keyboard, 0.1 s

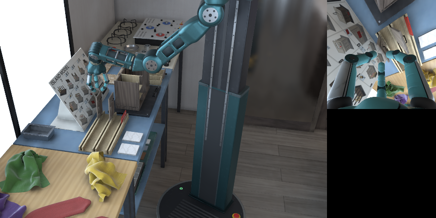R -318 931 1637, -1 100 0, 31 1 -95, 27, tips 0 -22 153, 19 11 153, -19 11 152. Base. Camera 1120, 1 54 84, 100 -1 0

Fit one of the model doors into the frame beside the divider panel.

> a1 s1
